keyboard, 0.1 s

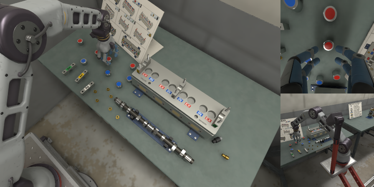R -178 704 551, 0 100 0, 53 0 85, 43, tips 18 -30 147, 18 29 147, -18 29 147, -18 -29 147. Base. Camera 1639, -1 91 42, 100 1 0

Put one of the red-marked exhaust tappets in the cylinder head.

> d1 f5 w2
